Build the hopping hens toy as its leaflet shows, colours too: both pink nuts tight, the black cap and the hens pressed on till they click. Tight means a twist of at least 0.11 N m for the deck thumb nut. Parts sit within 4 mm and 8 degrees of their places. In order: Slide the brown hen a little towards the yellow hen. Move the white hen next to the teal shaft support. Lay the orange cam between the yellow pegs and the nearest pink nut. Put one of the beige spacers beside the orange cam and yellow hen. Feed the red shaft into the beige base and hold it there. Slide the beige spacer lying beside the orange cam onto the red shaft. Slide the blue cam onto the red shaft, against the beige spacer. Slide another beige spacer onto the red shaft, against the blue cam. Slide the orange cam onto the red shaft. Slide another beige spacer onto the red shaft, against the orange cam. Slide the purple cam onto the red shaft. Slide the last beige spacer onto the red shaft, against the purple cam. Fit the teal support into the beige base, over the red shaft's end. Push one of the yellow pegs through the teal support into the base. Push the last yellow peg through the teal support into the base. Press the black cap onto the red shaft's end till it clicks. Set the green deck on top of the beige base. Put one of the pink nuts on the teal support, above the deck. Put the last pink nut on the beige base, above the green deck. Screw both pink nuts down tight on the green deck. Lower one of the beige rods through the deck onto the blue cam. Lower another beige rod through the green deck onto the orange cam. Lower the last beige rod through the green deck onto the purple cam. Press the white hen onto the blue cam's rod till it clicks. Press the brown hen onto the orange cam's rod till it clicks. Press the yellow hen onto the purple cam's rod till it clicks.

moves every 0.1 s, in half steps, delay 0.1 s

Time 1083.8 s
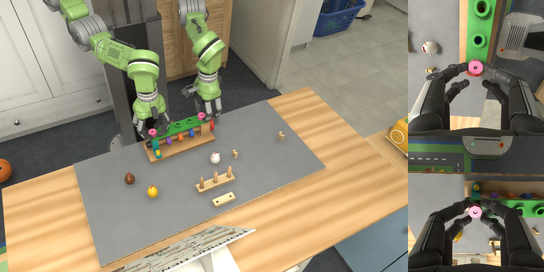C549 R464689422500600500588500548017t518484646i518516647m482516646r482484646e413637478 L507689444499600500448499586024t519519646i518480646m482481646r482519646e493637519

Lt500471484i500542473m500532478r500468479
Lt500469484i500543473m500528482r500472483
hold
hold
Lt500470484r500473482
hold
hold
L499496502
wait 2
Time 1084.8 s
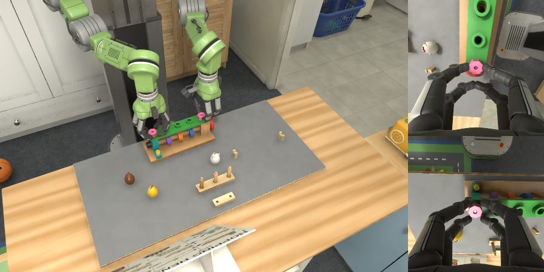C549 R464689422500600500588500548017t518484646i518516647m482516646r482484646e413637478 L507689444499600500448499586019t519517645i518482645m482494641r482504641e493637519

L501496498498522499500
L503496495498544499500
L501496494500556500500
L501498494500556500500
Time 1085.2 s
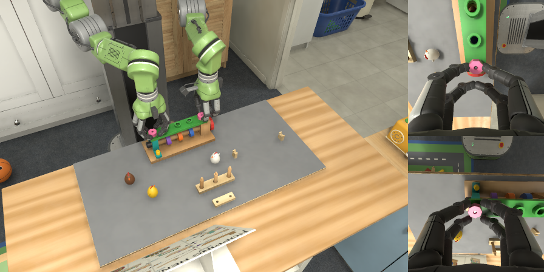C549 R464689422500600500588500548017t518484646i518516647m482516646r482484646e413637478 L507689443500600500467500594019t519517645i518482645m482494641r482504641e493638518

L501498494500556500500
L499498493500556500500
L499496493500556500500
L496496494500554500500
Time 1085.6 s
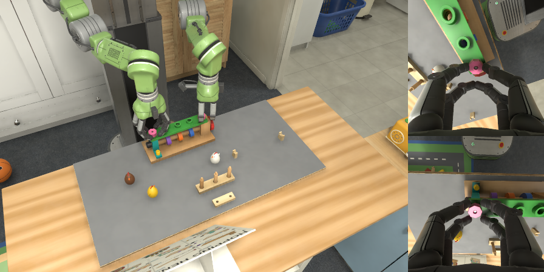C549 R465689422500600500588500548017t518484646i518516647m482516646r482484646e413637478 L508689441500600500507500600019t519517645i518482645m482494641r482504641e493639516

L496496494500552500500
L496498494499548502500
L497498496499532502500
L498498499500514500500
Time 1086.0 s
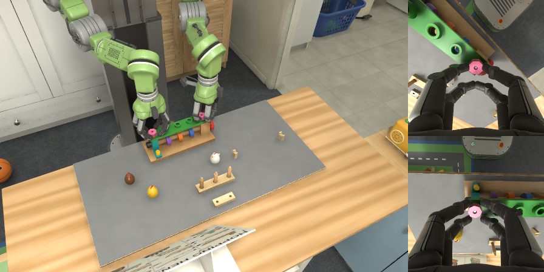C549 R465689422500600500588500548017t518484646i518516647m482516646r482484646e413637478 L507689440500600500541500591019t519517645i518482645m482494641r482504641e493640514

hold
hold
hold
L497496501500520500500
L495496497500538500500
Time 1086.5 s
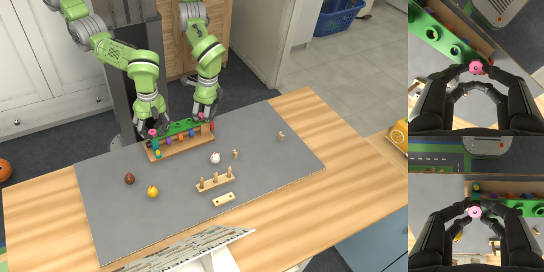C549 R465689422500600500588500548017t518484646i518516647m482516646r482484646e413637478 L507689439500600500544500590019t519517645i518482645m482494641r482504641e493641514

Re501498498 L495496496500546500500e500514491
L495498496499546502500
L495498497500544500500
L493496497500540500500
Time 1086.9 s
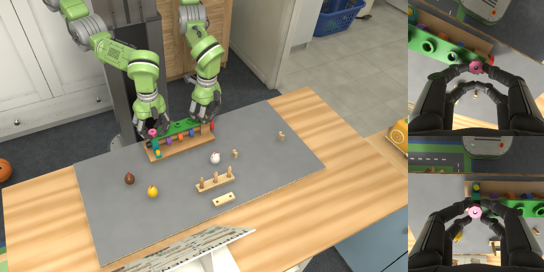C549 R464689422500600500588500548017t518484646i518516647m482516646r482484646e413637478 L506689438500600500568500573019t519517645i518482645m482494641r482504641e493643513

L494496499500528500500
L497498501500514500500
hold
hold
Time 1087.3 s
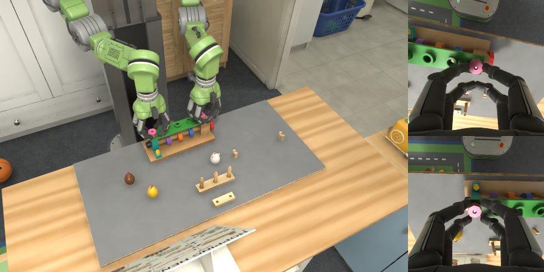C549 R465689422500600500588500548017t518484646i518516647m482516646r482484646e413637478 L506689438500600500582500558019t519517645i518482645m482494641r482504641e493644512

hold
L497496501499510502500
L496496500499518502500
L497496501500516500500
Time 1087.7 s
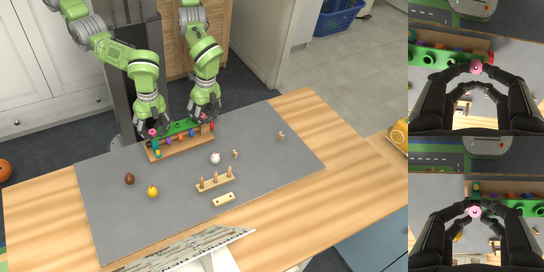C549 R465689422500600500588500548017t518484646i518516647m482516646r482484646e413637478 L506689438500600500584500554019t519517645i518482646m482494641r482504641e493644512

L497498501500510500500
hold
hold
hold
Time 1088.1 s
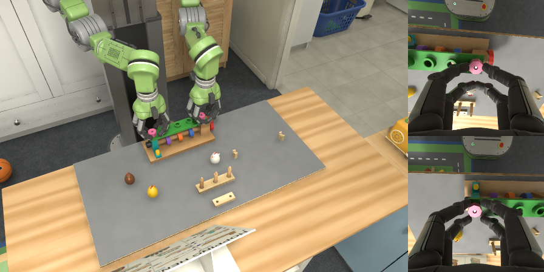C549 R465689422500600500588500548017t518484646i518516647m482516646r482484646e413637478 L505689437500600500587500549019t519517645i518482646m482494641r482504641e493644512

Lt499484494i501525490m500516492r500485492
Lt500501500i500501500m500501500r500499500
Li500499500m500499500r500501500
Lt500501500i500499500r500501500
Lt500501499i500499499m500499499r500501499
Lt500502500i500498500m500498500r500502500
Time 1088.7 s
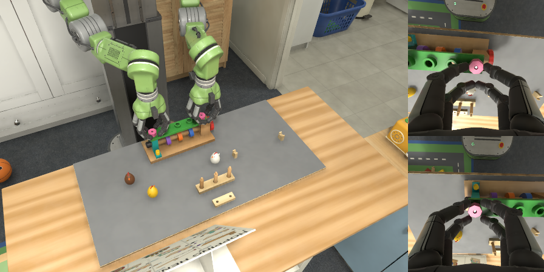C549 R464689422500600500588500548017t518484646i518516647m482516646r482484646e413637478 L505689437500600500587500549025t519520646i518479646m482492642r482506641e493644512

Lt500505500i500495500m500490502r500511502
Lt500506501m500487503r500514504
Lt499503500i500497500m500488503r500514504
Lt499500501m500492503r500510503
Lm500495502
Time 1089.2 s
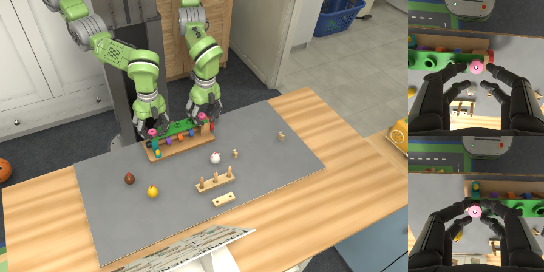C549 R464689422500600500588500548017t518484646i518516647m482516646r482484646e413637478 L505689437500600500587500549035t519525646i518475646m482481645r482519645e493644512

Lr500503501
hold
Lt500501500m500499500
L499496502
L499490502r500501500
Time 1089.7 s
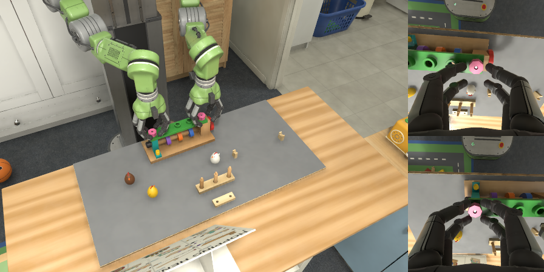C549 R464689422500600500588500548017t518484646i518516647m482516646r482484646e413637478 L505689437500600500587500549034t518525647i518475646m482476647r482524646e493644512

L499486502
L499482502
L498484504
L499486502
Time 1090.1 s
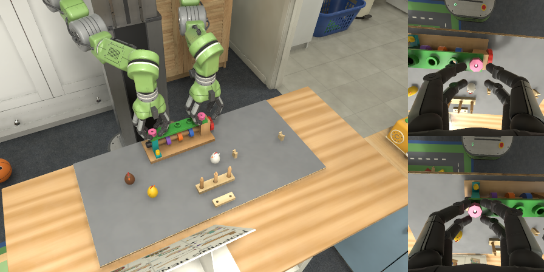C549 R464689422500600500588500548017t518484646i518516647m482516646r482484646e413637478 L505686437500600500587500549034t518525647i518475646m482475646r482525646e493643511

hold
hold
L499498502
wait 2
L503500504500482500500
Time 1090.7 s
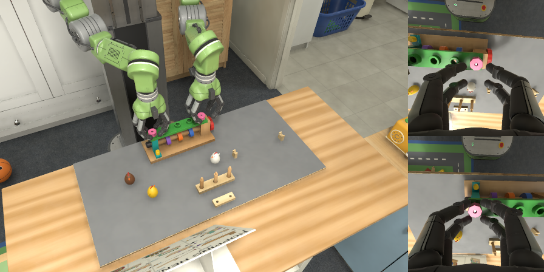C549 R464689422500600500588500548017t518484646i518516647m482516646r482484646e413637478 L505685438500600500587500549034t518525647i518475646m482475646r482525646e493642511

L505500504500462500500
L505500507500446500500
L505500509500440500500
L506500512501436498500
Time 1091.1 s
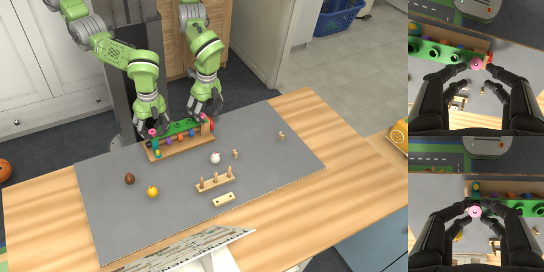C549 R464689422500600500588500548017t518484646i518516647m482516646r482484646e413637478 L506685438499600500574500567035t518525647i518475646m482475646r482525646e493641512

L505498509500436500500
L504500511500434500500
L503500512500434500500
L501502512500436500500
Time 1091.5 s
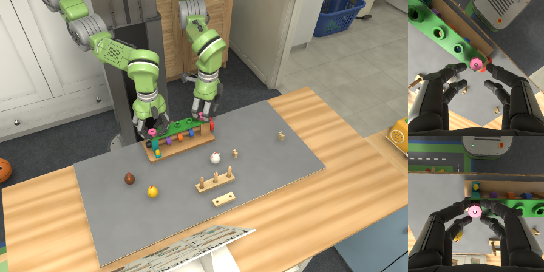C549 R464689422500600500588500548017t518484646i518516647m482516646r482484646e413637478 L507685440500600500535500594035t518525647i518475646m482475646r482525646e493638514

L499502511500436500500
L498500513500434500500
L498500513501434498500
L497502512501438498500
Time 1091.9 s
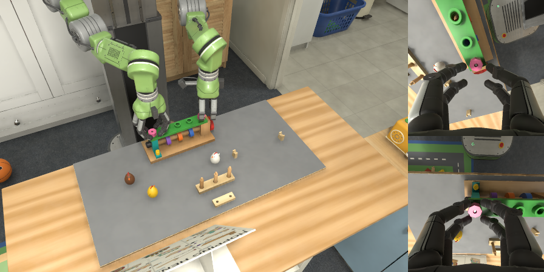C549 R464689422500600500588500548017t518484646i518516647m482516646r482484646e413637478 L507686442499600500489500599035t518525647i518475646m482475646r482525646e493636516

L496502509500442500500
L496504509500454500500
L497504505498468499500
L497510505500484500500
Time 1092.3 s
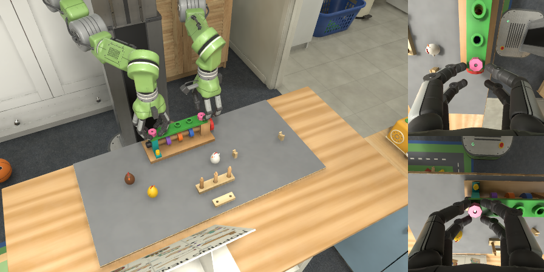C549 R464689422500600500588500548017t518484646i518516647m482516646r482484646e413637478 L507686444500600500450499587035t518525647i518475646m482475646r482525646e493634518

L499512502
L499510502
L499506502
hold
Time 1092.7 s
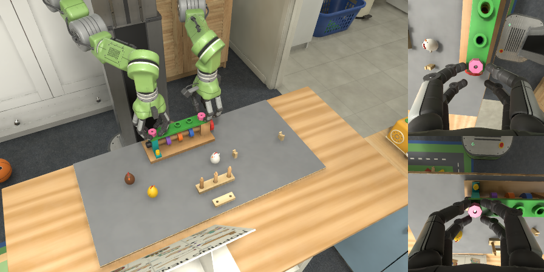C549 R464689422500600500588500548017t518484646i518516647m482516646r482484646e413637478 L507689444500600501444499583035t518525647i518475646m482475646r482525646e492634519

hold
hold
Lt500494500i500505500m500505500r500495500
Lt500489500i500510500m500510500r500489500
Lt500495499i500506499m500506499r500494499
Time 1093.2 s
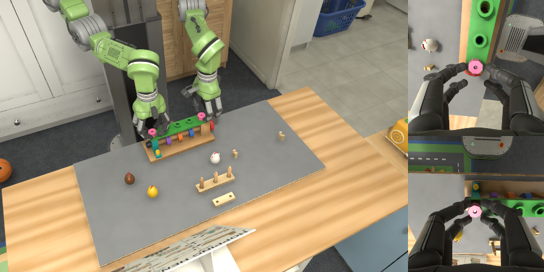C549 R464689422500600500588500548017t518484646i518516647m482516646r482484646e413637478 L507689444500600501444499583029t518522647i518477646m482477647r482523646e492634519

Lt500486494i500520492m500521492r500479492
Lt500476487i500535481m500533481r500467481
Lt500469483i500543473m500538475r500462475
Lt500471484i500542474m500527482r500473482
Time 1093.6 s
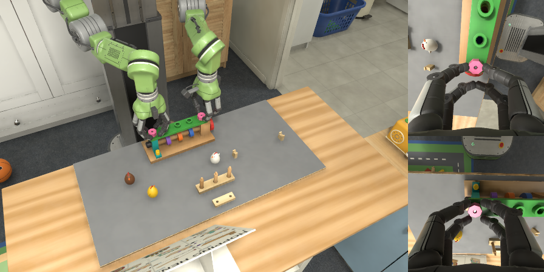C549 R465689422500600500588500548017t518484646i518516647m482516646r482484646e413637478 L507689444500600501444499583020t518517645i518481645m482495641r482505640e492635519

Lt500469483i500543473m500529481r500472482
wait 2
L501496498498522499500
L503496495498544499500
L503498493500554500500
L501498494500550500500
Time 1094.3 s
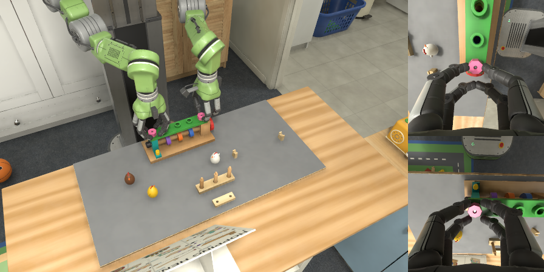C549 R464689422500600500588500548017t518484646i518516647m482516646r482484646e413637478 L507689443500600500457500590019t519516645i518481645m482496641r482505641e492635519

L499496497500532500500
L497496501500516500500
hold
L499498502
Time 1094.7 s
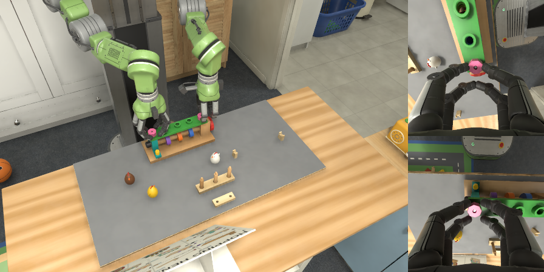C549 R465689422500600500588500548017t518484646i518516647m482516646r482484646e413637478 L507689442500600501479500598019t519516645i518481645m482496641r482505641e493636517

L499498502
hold
Rt500497500i500503500m500503500r500497500 Lt499472485i500541476m500526483r500474483
Rt500490500i500509500m500509500r500491500 Lt499478490i501534483m500518490r500481490
Lt499484494i501525490m500510496r500490496
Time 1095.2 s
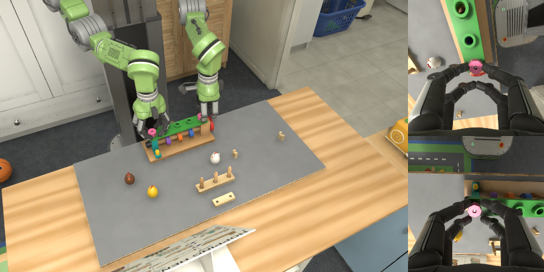C549 R465689422500600500588500548018t518483646i518517647m482516646r482483646e413637478 L508689442500600500480500598019t519516645i518481645m482496641r482505641e493636517

Rt500495500i500506500 Lt499489496i501519493m500505498r500495498
Lt499491497i501516495m500502500r500498500
Lt500493498i501513496m500499501r500501501
R499498502 Lt500494498i501511497m500498501r500502501
R499494502 Lt500495498i501510497m500497501r500503501
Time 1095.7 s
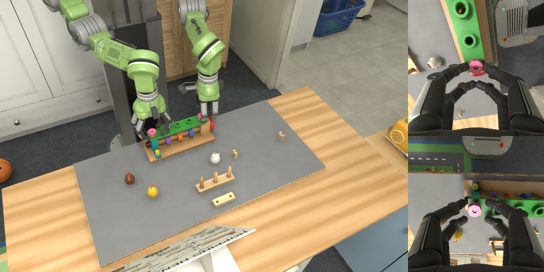C549 R464689422500600500588500548034t518475647i518525647m482525646r482475646e413637478 L507689442500600500480500598021t519518646i518481646m482494643r482507643e493636517

R499488502 Lt499495499i501509498m500496501r500503501
R499484502 Lt499496499i501508498r500504501
R499482502 Li501508498m500497501
R499484502 Li501507498
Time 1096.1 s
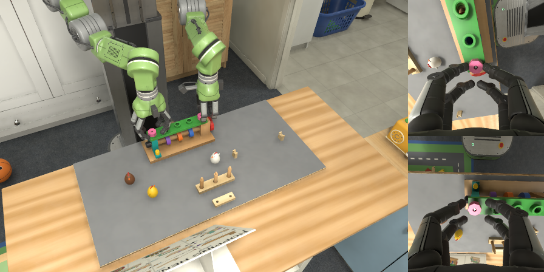C549 R465687422500600500588500548034t518475647i518525647m482525646r482475646e413636478 L507689442500600500480500598022t518518647i518480647m482490644r482510644e493636517

R499490502 Lt500496499i501507498m500498501r500502501
Lt500497499i501507498
Li501507498
R499498502 Li501507498
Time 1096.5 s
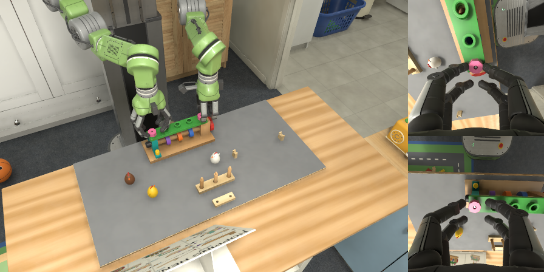C549 R465685422500600500588500548034t518475647i518525647m482525646r482475646e414635478 L507689442500600500480500598022t518518647i518480647m482488645r482513645e493636517

Li501507498m500499500
R497498501500502500500 Li501506498
R497500496498512499500 Li501506498
R498500490498526499500 Li501507498
R498502486500538500500 Li501507498
R499502484500542500500 Li501507498r500501500
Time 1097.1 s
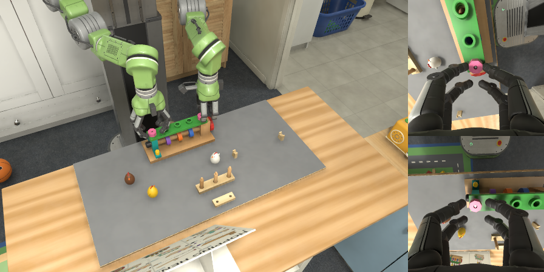C549 R464685420500600500592500540034t518475647i518525647m482525646r482475646e414634478 L507689442500600500480500598023t518518647i518480647m482487645r482513645e493636517

R499506488500534500500 Li501507498
R499510493500522500500 Li501507498
R499514497 Li501507498
R498514499 Li501507498
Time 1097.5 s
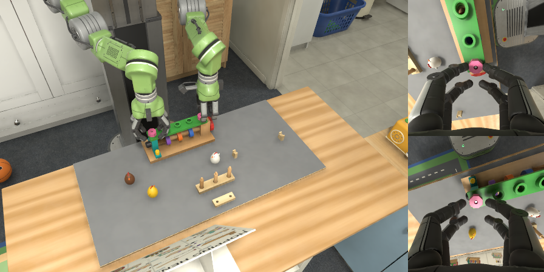C549 R464687418500600500599500517034t518475647i518525647m482525646r482475646e415634476 L507689442500600500480500598023t518518647i518480647m482487645r482514645e493636517

R499508502 Li501507498
Li501507498
R498500504 Li501507498
Li501507498
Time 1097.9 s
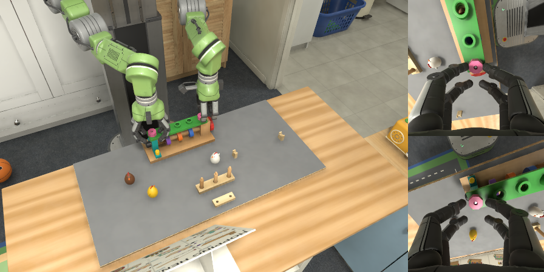C549 R464689417500600500599500516034t518475647i518525647m482525646r482475646e415634476 L507689442500600500480500598023t518518647i518480647m482487645r482514645e493636517

R499500502 Li502507498
Li502507498
Rt500503500i500497500m500497500r500502500 Li502507498
Rt500508500i500492500m500492500r500508500 Li502507498
Rt500503499i500496499m500496499r500504499 Li502507498
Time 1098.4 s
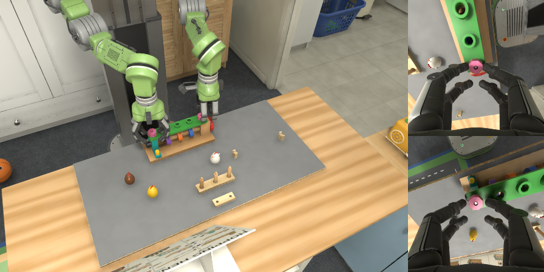C549 R464689417500600500599500516031t518477647i518524647m482524646r482476646e415634476 L507689442500600500480500598023t518518647i518480647m482487645r482514645e493636517

Rt500513495i500480493m500481493r500520493 Li502507498
Rt500500501i500499500m500497500r500503500 Li502507498
Rt500498501i500502501m500499502r500501502 Li502507498
Rt500501500i500496499m500502502r500498502 Li502507498
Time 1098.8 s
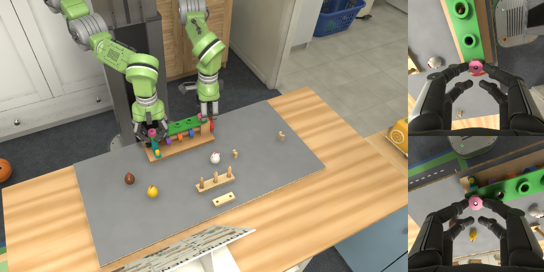C549 R464689417500600500599500516023t518480646i518519646m482512644r482487644e415635476 L507689442500600500480500598023t518518647i518480647m482487645r482514645e493636517

Rt500516493i500477490m500482491r500519491 Li502507498
Rt500527487i500461479m500465479r500535479 Li501507498
Rt500531483i500457473m500464475r500536475 Li501507498
Rm500471480r500529480 Li501507498
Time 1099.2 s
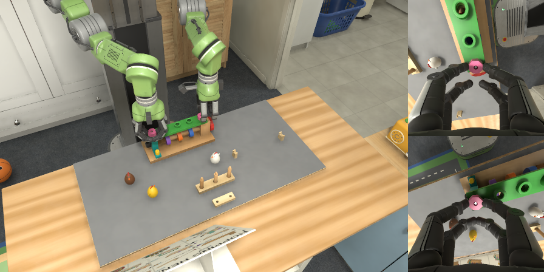C549 R464689417500600500599500516019t518482645i518517645m482505641r482495641e415635476 L507689442500600500480500598023t518518647i518480647m482487645r482514645e493636517

Rt500531483i500457472m500470479r500531479 Li501507498
Li501507498
Li501507498
Li501507498
R497498501500504500500 Li501507498
R495498502500524500500 Li501507498
R492498503500544500500 Li501507498
R490498502500554500500 Li501507498
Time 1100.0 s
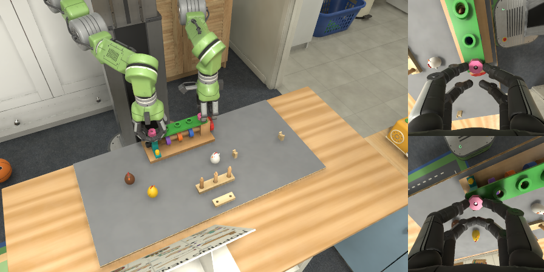C549 R464689417500600500600500505019t518483645i518517645m482505641r482495642e414634476 L507689442500600500480500598023t518518647i518480647m482487645r482514645e493636517

R490496502500554500500 Li501507498
R491496505500554500500 Li501507498
R491498505500554500500 Li501507498
R491498505500556500500 Li501507498
